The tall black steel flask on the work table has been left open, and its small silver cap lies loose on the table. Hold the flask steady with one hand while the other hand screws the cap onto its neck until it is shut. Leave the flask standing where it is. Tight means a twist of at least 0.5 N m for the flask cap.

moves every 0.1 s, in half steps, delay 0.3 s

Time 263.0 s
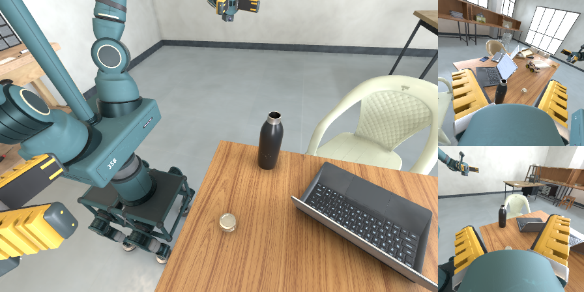C545 R451541283575507566565476428087e373482300 L512532437538507408408491461087e426480468

hold
R504506502498498502500 L500506498
R507518507496494504500 L500514496
R517540515489488509500 L501532490502498500500
R526564524483482517500 L499552484
R533590533474472522500 L500574478504496500500
R537610541464464523500 L502590472506496499500
R538626545456458524500 L503602466506494499500
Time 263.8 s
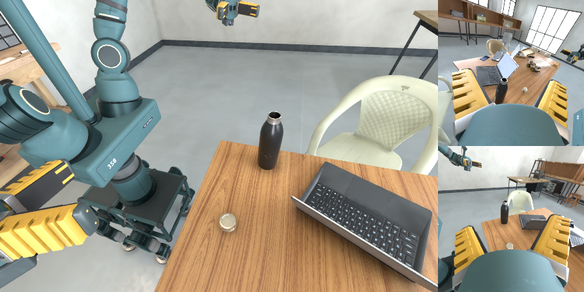C545 R454549286568517571573476436087e377484297 L512538435539508408409491460087e428481469

R538628543452456522500 L503608462506494501500
R535620539452454516500 L505604462506496501500
R533618537449450512500 L506606458506496499500
R535612531447448507500 L510602459506494499500
R538608527446446503500 L510602457508494501500
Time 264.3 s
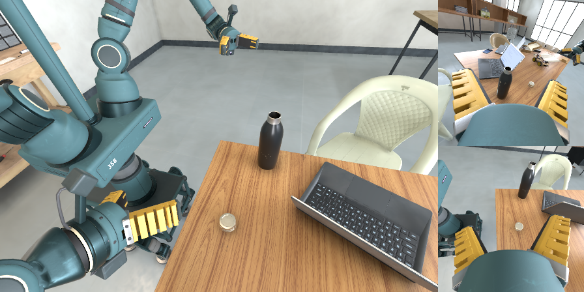C545 R464580297533555576594475478087e395494289 L513565426543512411410494456087e443490471

R544602526446442499500 L512600453508494501500
R548592524446442495500 L516596449506494501500
R554584525449440492500 L519594445506494501500
R560578527449436486500 L521592440506496501500
R566568530453436484500 L527580438506496501500
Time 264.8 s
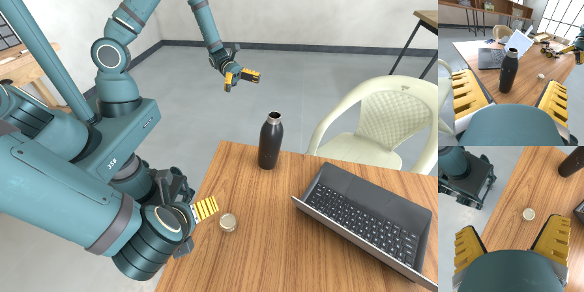C545 R475608304499587549590480537087e419503295 L516591414547516414413497451087e461506470

R566556532457438484500 L529568438506496501500
R558542531467446485500 L529552444506496501500
R550530530475456486500 L524538452504496500500
R536520523481470488500 L519524466504496500500
R523512516489480493500 L514512479
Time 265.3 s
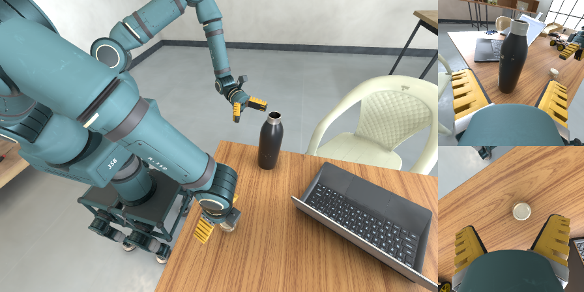C545 R491625312495599510553494584087e439511312 L523611398550520416414499449087e476523462

R511506509494488497500 L507506489
hold
hold
hold
hold
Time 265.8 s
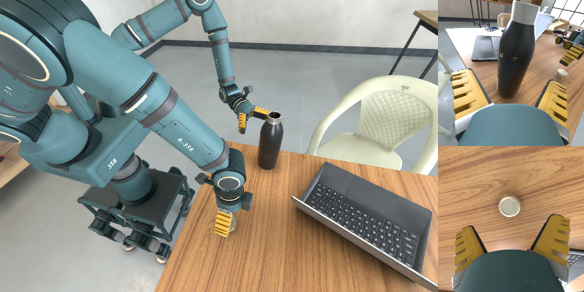C545 R497628316500600500537500593087e444513319 L526615392551522417415500447087e479526459

R494512501500500500489 L503502486
R490524503 L509506471
R490546503 L520512452
R492560501 L531516438
R496562502 L535516439
R500552500 L531512448
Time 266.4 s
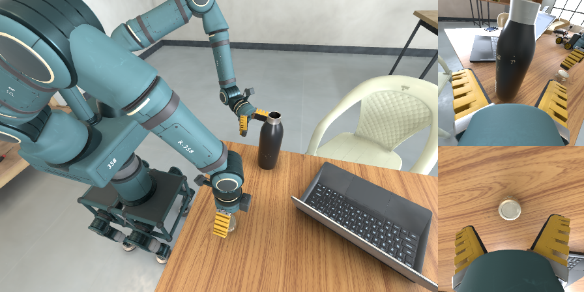C545 R495633317500600500537500593078e445516319 L528616387551522417415500447087e481529455

R500536500 L521508468
R500522500500500498460 L512504481500500500460
R500510500500500498460 L507502493500500500460
R498502500500500500460 L502500498500500500460
R500500502500500500460
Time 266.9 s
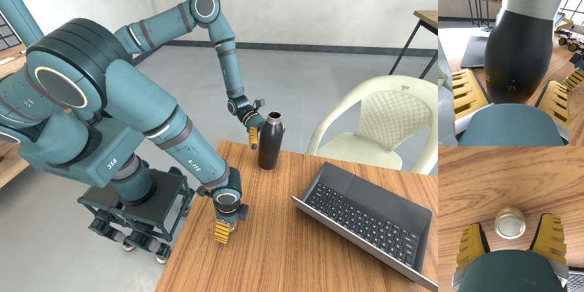C545 R495645317500600500537500593064e450524319 L535619375551522417415500447087e484534448

R500500502500500500490 L498500500500498500460
R500500500500500500490 L500500500500498500490
R500498500500500500490 L500500500500500500490
R500486500500490500500 L500500500500502500490
R500468500500474500500 L500500500
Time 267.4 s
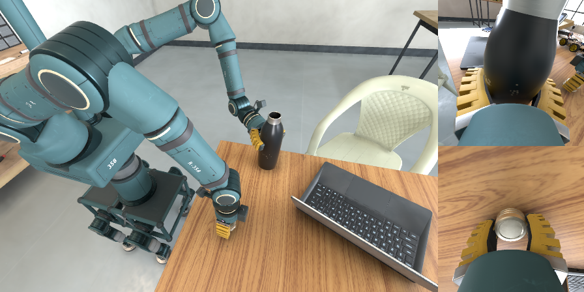C545 R495645317500600500537500593046e450525319 L535619375552522417415500447069e484534448

R502440502500450500500
R503414506500430500500
R509386515500408500500
R514370523500396500500
R521364536500392502500
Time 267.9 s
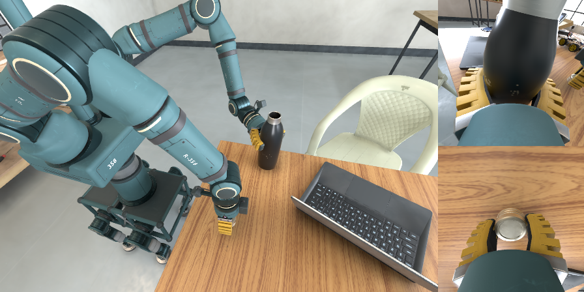C545 R495633317500600500505500600046e445516316 L535619375551522417415499447069e484534448

R528370547500392502500
R537376559500390500500
R544384570500390500500
R551398585500392502500
R556412597500392502500
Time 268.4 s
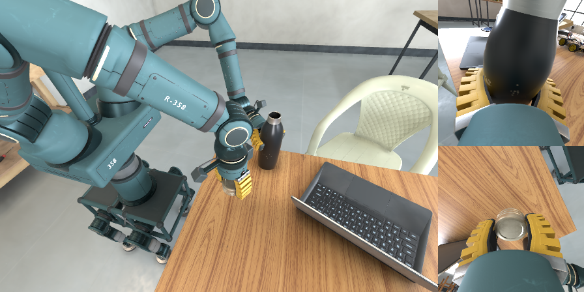C545 R501599328500600500419500559046e433503313 L535619375551522417415499447069e484534448

R565428612500388500500
R568446616500388500500
R566468616500390500500
R563486610500390500500
R554502593502394500500
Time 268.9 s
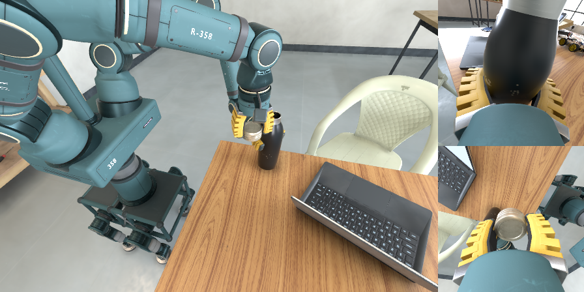C545 R516577353500600500407500464046e441507322 L535619375551522417415499447069e484534448

R544510574502402498500
R528512549500426498500
R518508530500450498500
R509504515500476500500
R504502504500492500500
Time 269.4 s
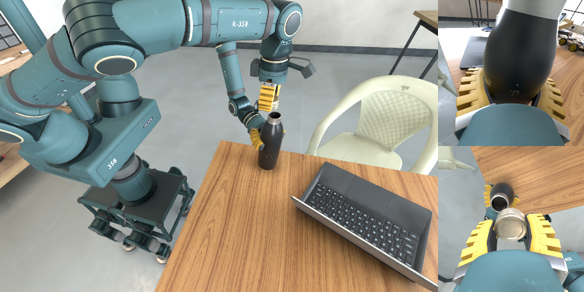C545 R529577375500600500468500405046e453521339 L535619375551522417415499447069e484534448

R500500500
hold
hold
hold
hold
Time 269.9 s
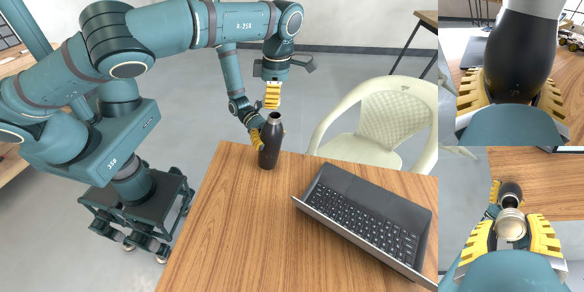C545 R530577377500600500479500402046e454523341 L535619375551522417415499447069e484534448

R506506499
R514514497
R518524496
R516528495
R512530497
R506528499
R502524500
